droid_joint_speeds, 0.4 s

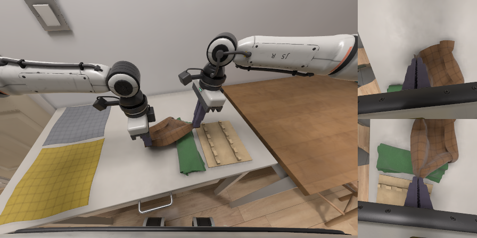R joints 103 28 -99 98 -74 80 -35, 445 -66 906, -3 13 -99, 97 23 0, 3. L joints 101 36 -101 116 96 -82 2, 387 116 866, 0 -1 -100, 97 23 0, 3. Torso joints 294. Base. Head 0 48. Camera 149 0 1261, 67 0 -74, 0 -100 0

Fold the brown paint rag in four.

[0.14, -0.06, 0.00, 0.09, 0.06, 0.04, 0.14, 1.00, 0.17, 0.18, 0.12, 0.16, 0.16, -0.16, -0.03, 1.00, 0.001, 0.000, 0.000, 0.000, 0.00, 0.00]
